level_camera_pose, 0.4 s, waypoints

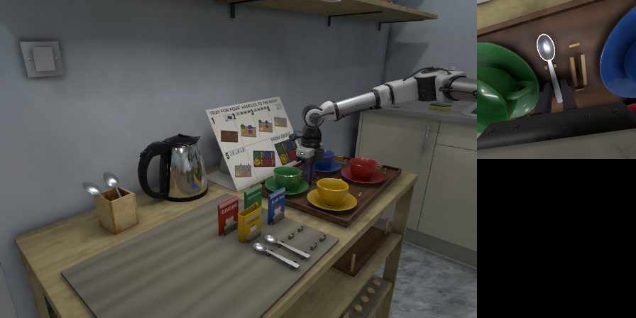R 242 433 1002, 0 100 0, 67 0 75, 18. Base. Camera 461, 0 34 94, 100 1 0
R561608500500600500567500575018 B500500500

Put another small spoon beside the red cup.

R560592494499600500567500575018
